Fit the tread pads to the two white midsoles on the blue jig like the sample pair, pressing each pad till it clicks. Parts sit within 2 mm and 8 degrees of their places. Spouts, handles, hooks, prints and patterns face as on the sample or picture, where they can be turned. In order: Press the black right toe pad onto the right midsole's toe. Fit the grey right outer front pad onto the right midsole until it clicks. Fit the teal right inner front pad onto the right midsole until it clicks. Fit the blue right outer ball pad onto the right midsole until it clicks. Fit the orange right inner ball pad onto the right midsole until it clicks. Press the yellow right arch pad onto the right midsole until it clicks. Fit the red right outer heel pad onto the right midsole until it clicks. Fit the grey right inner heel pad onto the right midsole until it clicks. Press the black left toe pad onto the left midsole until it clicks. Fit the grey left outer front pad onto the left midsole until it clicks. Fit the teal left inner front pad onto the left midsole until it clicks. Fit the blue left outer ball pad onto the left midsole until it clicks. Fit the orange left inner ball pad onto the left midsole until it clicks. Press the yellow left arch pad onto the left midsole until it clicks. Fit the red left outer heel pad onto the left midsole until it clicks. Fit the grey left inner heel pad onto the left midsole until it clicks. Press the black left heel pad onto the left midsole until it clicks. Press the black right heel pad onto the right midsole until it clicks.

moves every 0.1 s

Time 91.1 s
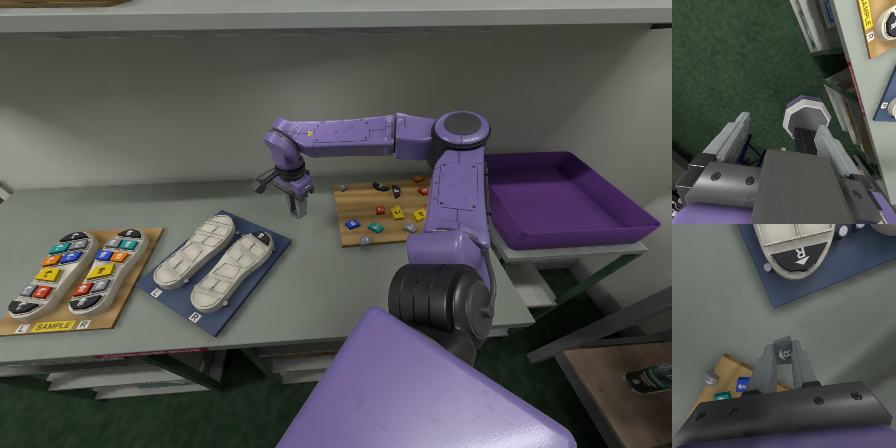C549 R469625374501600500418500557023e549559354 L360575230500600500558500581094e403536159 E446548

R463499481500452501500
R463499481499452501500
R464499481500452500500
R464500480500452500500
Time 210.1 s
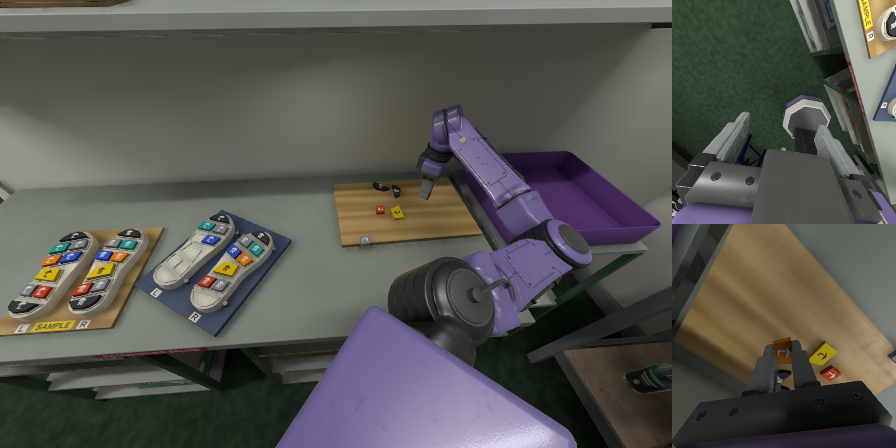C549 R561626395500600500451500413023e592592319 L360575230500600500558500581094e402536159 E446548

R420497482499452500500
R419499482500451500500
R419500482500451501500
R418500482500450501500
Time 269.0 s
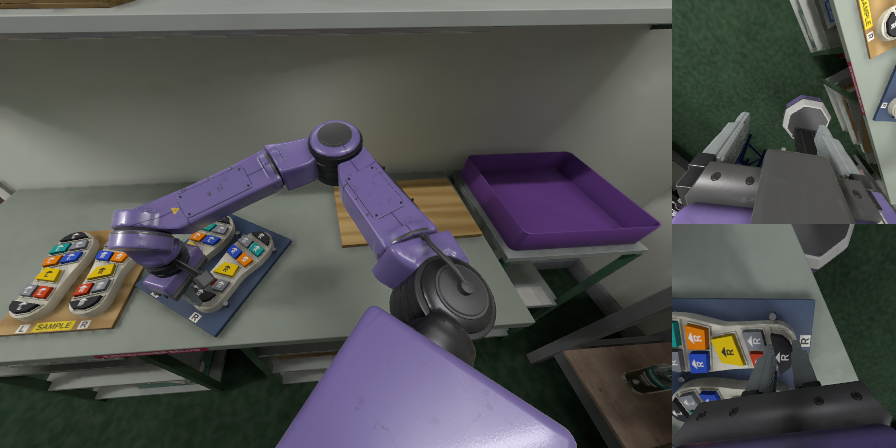C549 R422630315500600500473500404024e497563351 L360576230500600500558500581094e403536159 E446548

R501507500
R501510500
R500510501
R500511501
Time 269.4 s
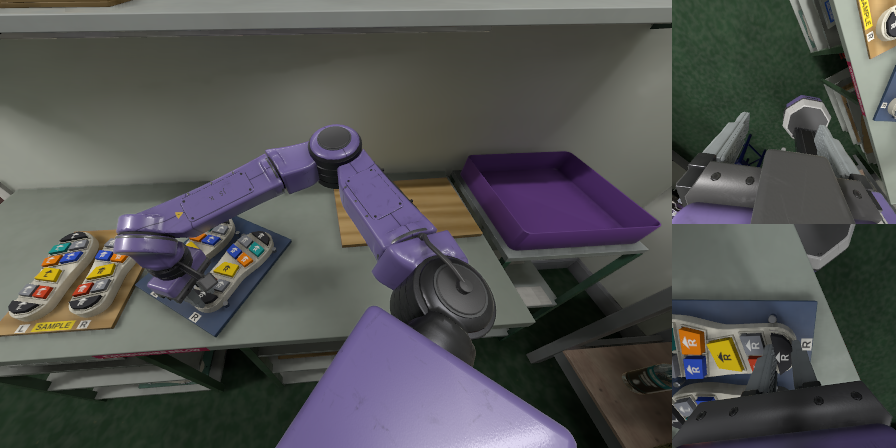C549 R422633315500600500473500404024e497565351 L360575230500600500558500581094e403536159 E446548

R499511501
R500513501
R500515502
R500517502
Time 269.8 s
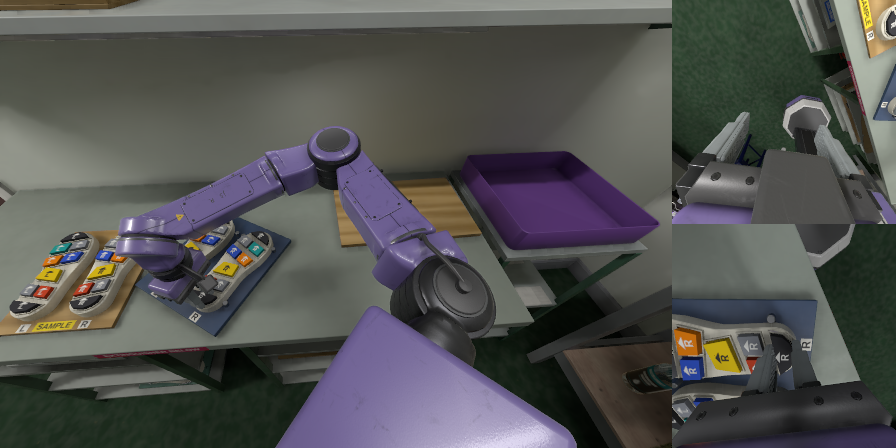C548 R421634315499600500473500404024e495566352 L360575230500600501558500581094e402536160 E446548

hold
hold
hold
R501510502
R502504501
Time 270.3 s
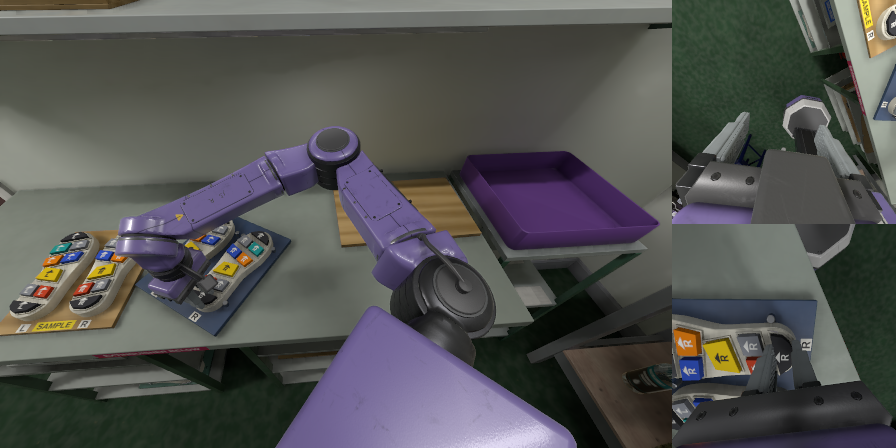C548 R421634315499600500473500404024e495566352 L360575230500600501558500581094e402536160 E446548

R502501501
R502500501500500499510
R502500501500500500506
hold
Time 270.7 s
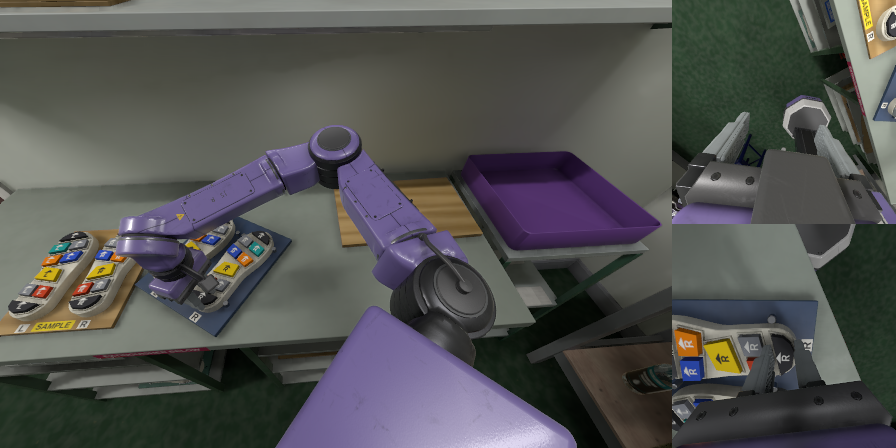C549 R422634315500600500473500404030e497565351 L360575230500600500558500581094e403536159 E446548

R501499500500500500500
R500499500
R500496500
R500490500
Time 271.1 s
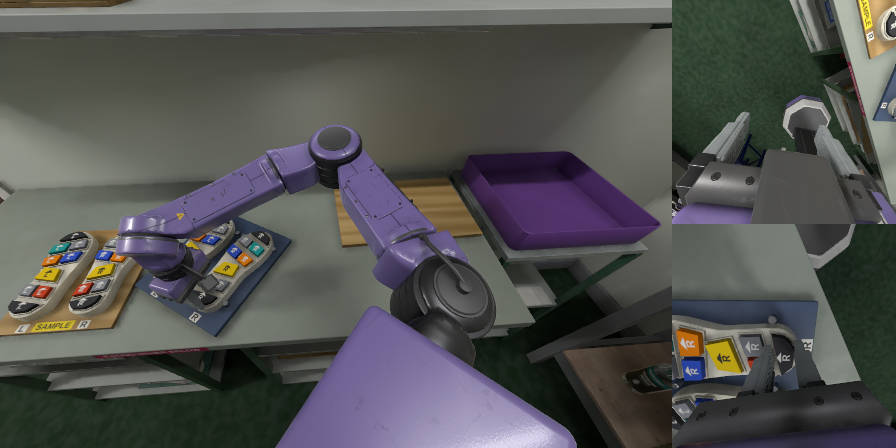C549 R422633315500600500473500404030e497565351 L360575230500600500558500581094e403536159 E446548

R502477500
R506465499
R518454495
R532450491500500500540
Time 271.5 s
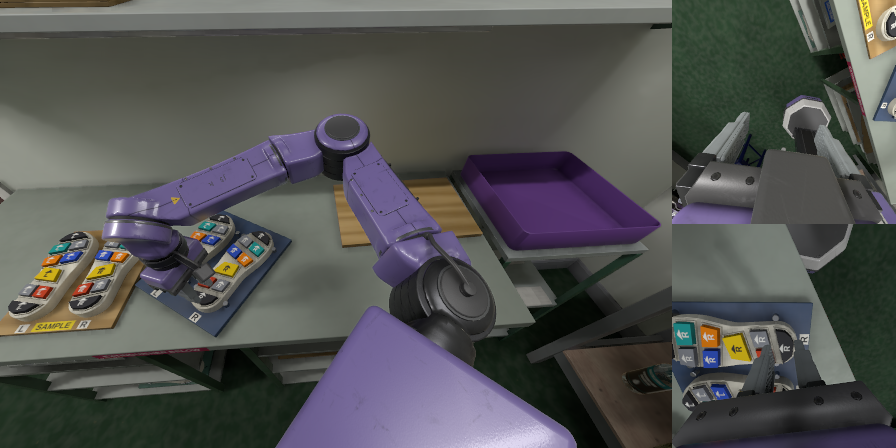C549 R425622314500600500472500404031e499560351 L360575230500600500558500581094e403536159 E446548

R541451488500500500540
R542456489500500499540
R533469491500500499525
R521481494
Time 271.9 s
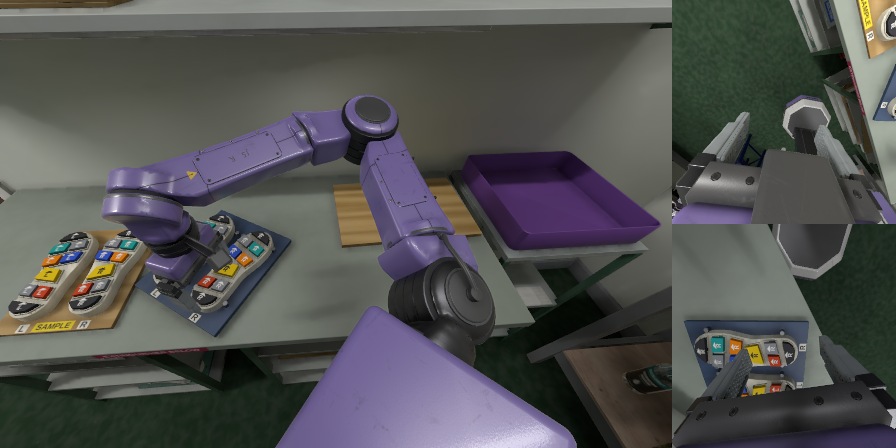C549 R437609311499600500473500404094e509553353 L360575230500600500558500581094e402536159 E446548

R511492497
R504497499
hold
hold
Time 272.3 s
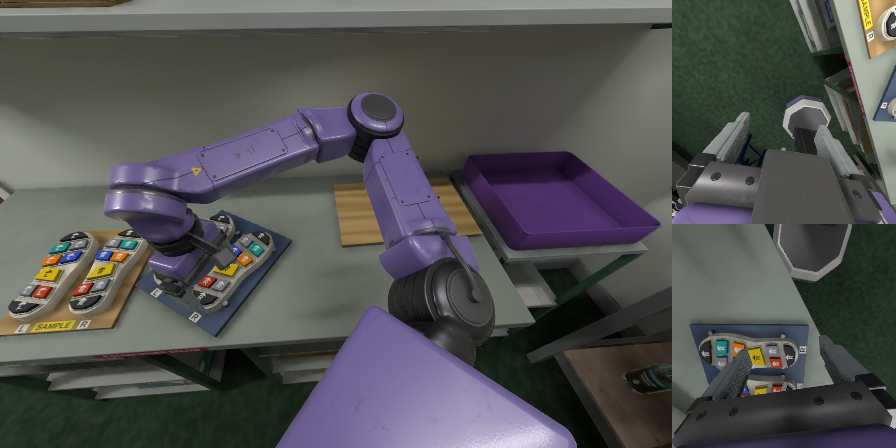C549 R439607310500600500472500404094e511552353 L360575230500600500558500581094e403536159 E446548

hold
hold
hold
hold
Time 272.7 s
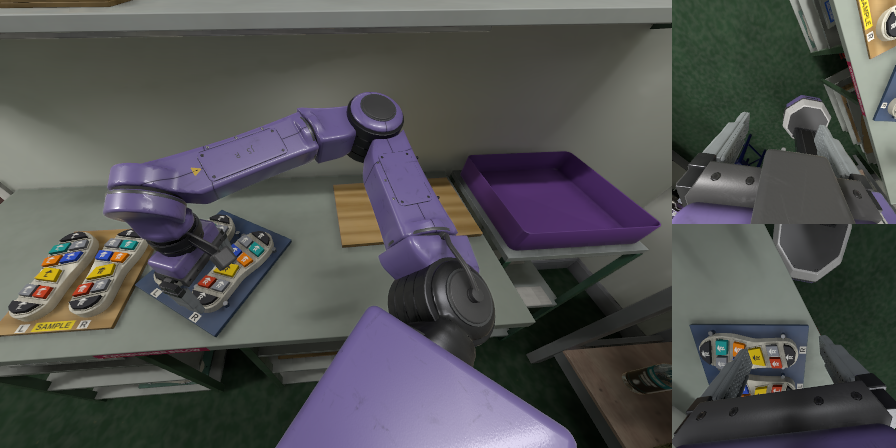C549 R439608310500600500472500404094e511552353 L360575230500600500558500581094e403536159 E446548

hold
hold
hold
hold
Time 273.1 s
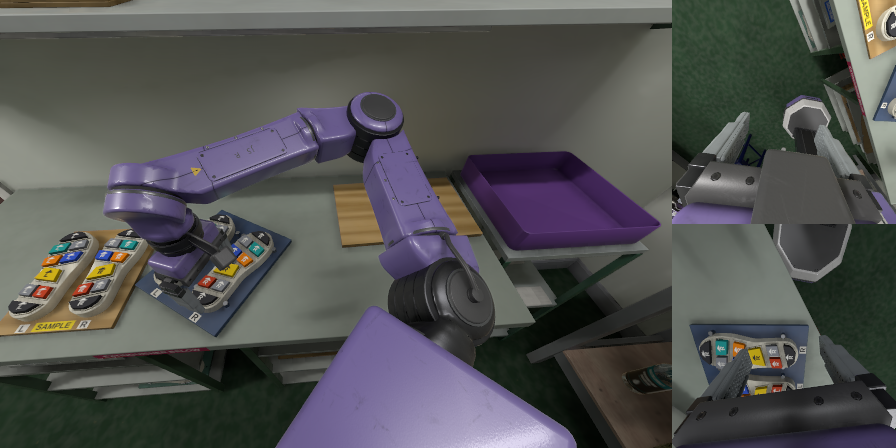C549 R439608310500600500472500404094e511552353 L360575230500600500558500581094e403536159 E446548

done
